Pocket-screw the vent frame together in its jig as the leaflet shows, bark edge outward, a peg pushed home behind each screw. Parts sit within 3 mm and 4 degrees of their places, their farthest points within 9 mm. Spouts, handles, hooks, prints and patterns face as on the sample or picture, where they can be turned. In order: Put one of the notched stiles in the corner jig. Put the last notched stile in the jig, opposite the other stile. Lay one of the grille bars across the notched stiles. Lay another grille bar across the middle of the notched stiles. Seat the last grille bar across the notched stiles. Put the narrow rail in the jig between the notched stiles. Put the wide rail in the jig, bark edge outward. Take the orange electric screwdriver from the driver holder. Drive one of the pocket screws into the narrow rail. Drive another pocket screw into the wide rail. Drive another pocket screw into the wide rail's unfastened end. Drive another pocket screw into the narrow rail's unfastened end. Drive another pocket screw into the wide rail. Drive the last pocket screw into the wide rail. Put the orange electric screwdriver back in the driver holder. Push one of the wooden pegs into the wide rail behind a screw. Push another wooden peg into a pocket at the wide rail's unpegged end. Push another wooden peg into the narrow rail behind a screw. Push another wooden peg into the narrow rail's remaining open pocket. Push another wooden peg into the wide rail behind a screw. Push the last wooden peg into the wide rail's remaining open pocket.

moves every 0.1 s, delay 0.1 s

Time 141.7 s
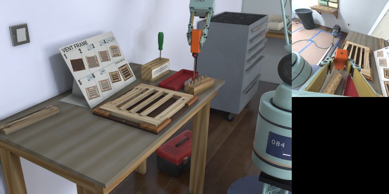C524 R560586616478570432405500531041e637450605

hold
hold
hold
hold
R500496500
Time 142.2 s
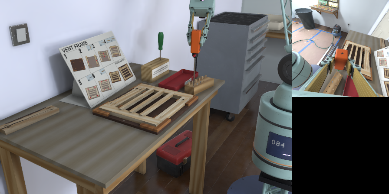C524 R560586616478570432405500531041e637450605

R500490500
R500482500
R500479500
R501479500
R500480500
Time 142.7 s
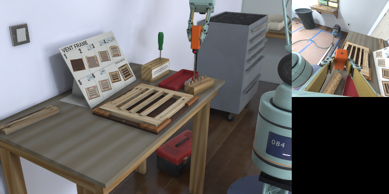C524 R560579616478571433405500531041e641448600

R500487500
R500495500
hold
hold
R500507500
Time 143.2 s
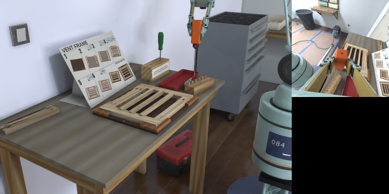C524 R560574616478570432405500531041e642447599

R500515500
R500518500
R501516500
R501510501
hold
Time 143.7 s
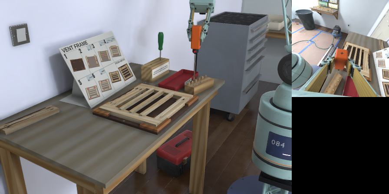C524 R560582615478570432405500531041e639449603

R501500500
hold
R500499500
hold
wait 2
R500502501
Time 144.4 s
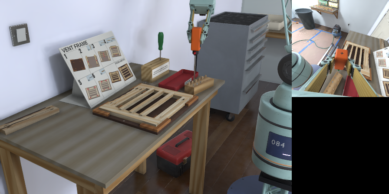C524 R560583616478570432405500531041e639449603

R499505501
R499506501
R500505501
R500503501
R500503500
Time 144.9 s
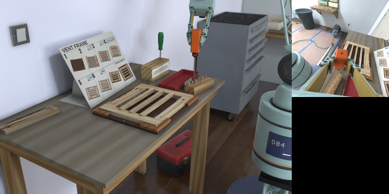C524 R560585616478570432405500531041e637450605

hold
hold
hold
hold
hold
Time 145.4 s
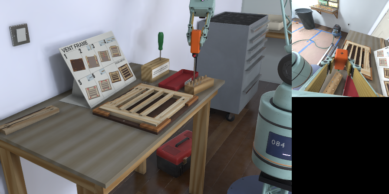C524 R560586616478570432405500531041e637450605

hold
R500495500
R500489500
R500483500
R500480500
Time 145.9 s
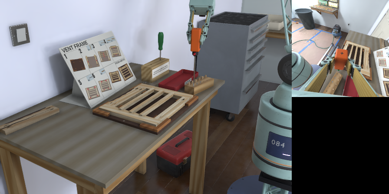C524 R560582616478571433405500531041e639449603

R500479500
R500480500
R500487500
R500494500
hold
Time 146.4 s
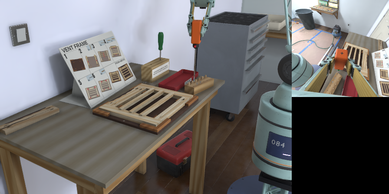C524 R560574616478571433405500531041e642447599

hold
hold
R494498488504500497500
R487497475508499493500
R483498467510499492500
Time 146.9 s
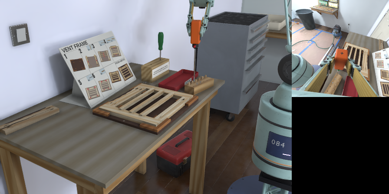C524 R558574611483575436405504530041e642447595

R483500469510500494500
R484501468508501496500
R484502468508501497500
R484502468509500497500
R484503467509500496500
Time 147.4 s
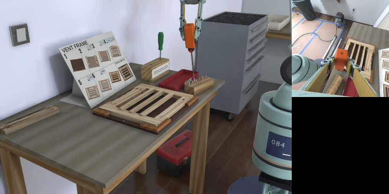C524 R548575593493588452405509530041e644445583

R483505467508501496500
R481507468508501497500
R481509469508501497500
R482513469508501496500
R481517469508500496500
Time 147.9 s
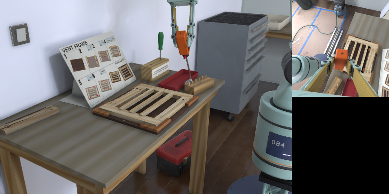C524 R537581574503596472407513533041e639445577

R481520468509500496500
R482521467510500495500
R480522466510501494500
R476522464509501493500
R473523462509501492500
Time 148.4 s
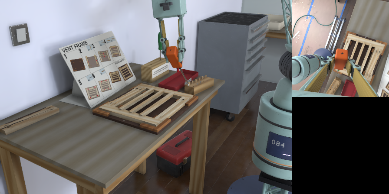C524 R527592558514599490408517536041e618451568

R472525462509501491500
R472526463510501492500
R473528464510501493500
R475529463511501494500
R477530463511501495500
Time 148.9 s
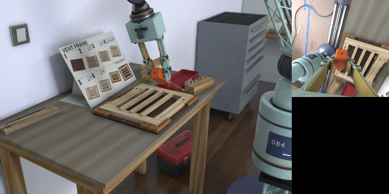C524 R512607537530595511412523542041e585466551

R480531463512501496500
R482533463513501497500
R485533466512501498500
R490531473511500499500
R497524485508500500500
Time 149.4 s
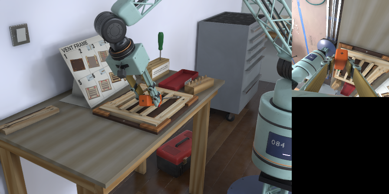C524 R503624519538587533415518549041e563487528

R503514499503500500500
R508506510
R510503515
R508501512
R504500507
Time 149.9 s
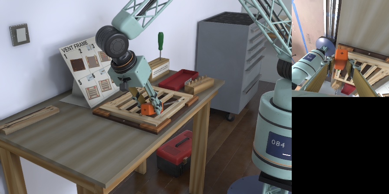C524 R506630523537586535415517549041e563487528

hold
hold
hold
hold
hold
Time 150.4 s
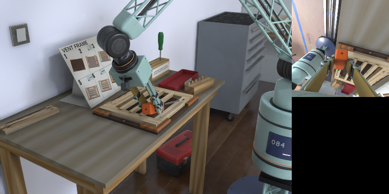C524 R506630523538586535415517549041e563487528

hold
R504502506
R508504513
R509505516
R509504514
R507504511
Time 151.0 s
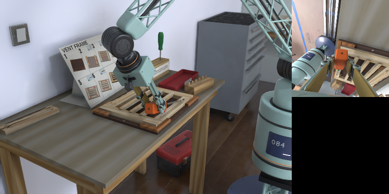C524 R510632529537586535415517549041e565485531

R506502509
R504501508
R505501508
R505501507
R504501507501500499500
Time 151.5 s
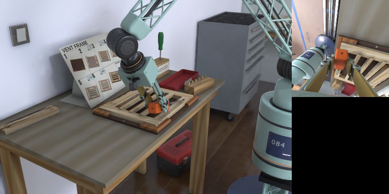C524 R513634533537586535415517549041e566484534

R503501505
R504501506
R505501506
R504502506
hold
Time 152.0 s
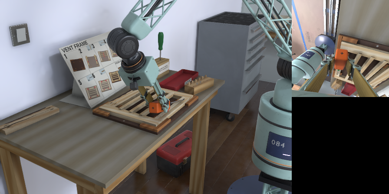C524 R513634534538586535415518549041e566484534

R505503506
R505502507
R505502507
hold
R505503507
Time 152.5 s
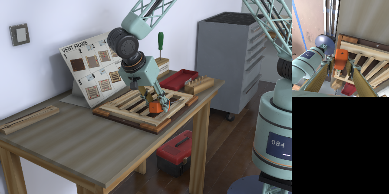C524 R513634534538586534415518549041e566484534

hold
hold
R505502507
R505502507
R505502507
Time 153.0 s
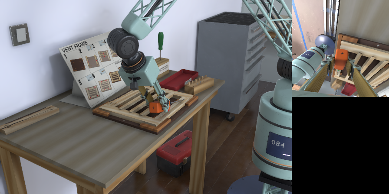C524 R514634534538586534415518549041e566483535

hold
R505503507
hold
hold
R505502507
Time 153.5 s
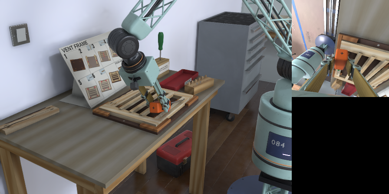C524 R514634535538586534415518549041e565484535

R505502507
hold
R505503507
hold
R505502507
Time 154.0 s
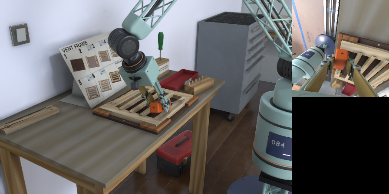C524 R514634535538586534415518549041e566483535

R505502507
hold
R505503507
hold
R505502507
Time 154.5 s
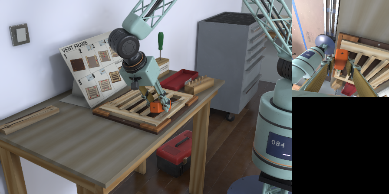C524 R514634535538586534415518549041e566483535

R506503508
R506503508
hold
R506503508
hold
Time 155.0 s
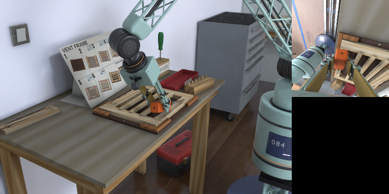C524 R515634536538586534415519549041e566483535

hold
R505503508
hold
R504503507
R502501503
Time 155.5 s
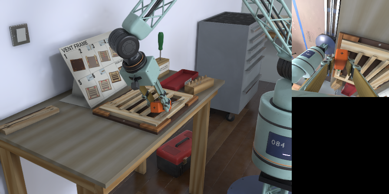C524 R515634536539586534415519549041e565483535

R499498498
R495495491501500501500
R490493484
R486492479
R486489479500500500500
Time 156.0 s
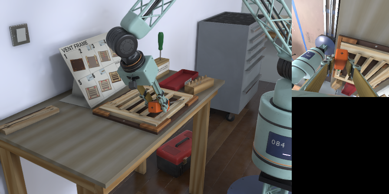C524 R511632530538586535415518549041e565485532

R495480498494500500500
R506470520487500500500
R514464534483501502500
R519464538483501503500
R522465539485500503500
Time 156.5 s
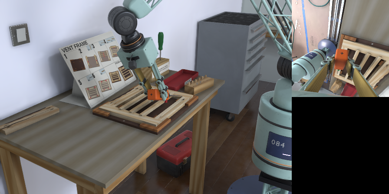C524 R514618539535592515414525545041e578471548

R523466538486500504500
R525468537487500505500
R527469536488499507500
R529470535489499508500
R531471535490500509500
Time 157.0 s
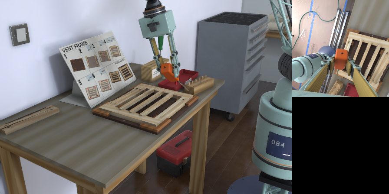C524 R528601559522597489410524537041e608454569

R530474534491500509500
R530476533491499509500
R528479530492499508500
R526481528493500507500
R524484527493501506500
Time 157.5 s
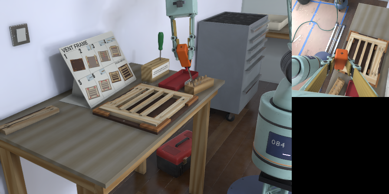C524 R544589576502595470407512534041e639445577

R522486529493500504500
R518488530493500503500
R516490531493500502500
R514491532492499502500
R513491532492499502500
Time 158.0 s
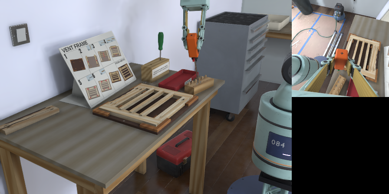C524 R554583592492589455406508533041e647444581

R512491533492499502500
R513491533491499503500
R512491534491499504500
R513491534491499505500
R513493535491499506500
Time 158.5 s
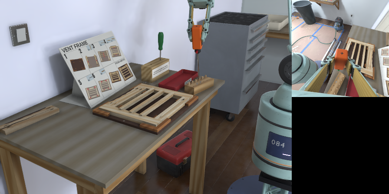C524 R561578610484578440405505531041e645446592

R513495534491500506500
R510502525494500504500
R505510513497499502500
R501515505
R500514501
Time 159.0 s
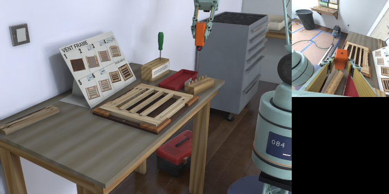C524 R566580621478570432405500531041e641449604

R500509500
R500504500
hold
hold
hold
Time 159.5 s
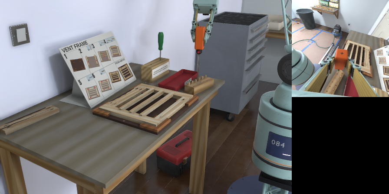C524 R566583621478570432405500531041e640449605

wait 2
R500502501
R499505501
R499505501
R500504501
R501504501
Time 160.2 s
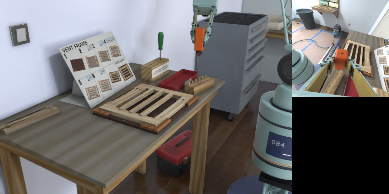C524 R565585621478570432405500530041e639450607

R500503500
R500503500
hold
hold
hold
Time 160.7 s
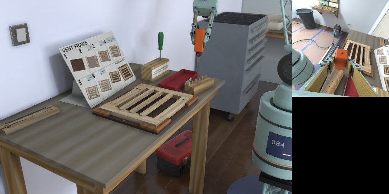C524 R565586621478570432405500530041e638450608

hold
hold
R500495500
R500489500
R500483499
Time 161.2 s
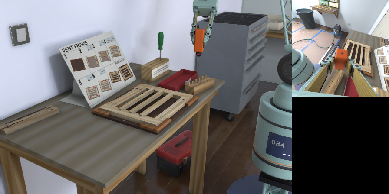C524 R565585621478570432405500531041e639450606

R500480500
R500478500500500500500
R500480500
R500487500
hold
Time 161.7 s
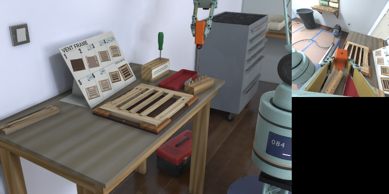C524 R566575621479571433405500531041e643448601

R500499501
R500499500
hold
hold
R500507501
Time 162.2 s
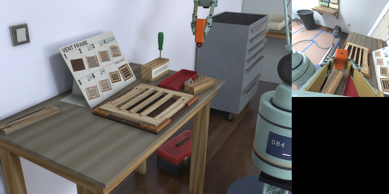C524 R565574621479571432405500531041e643448601

R501515501
R501519500
R501516500499500500500
R500510500
R500504501501500500500
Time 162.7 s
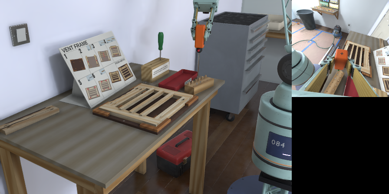C524 R566582621478569431405500531041e640449606

hold
hold
hold
hold
hold
R501501501
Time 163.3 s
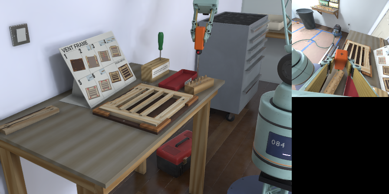C524 R566583621478570432405500531041e640449606

R501503503
R500504503
R500504501
R500504500
R500503500
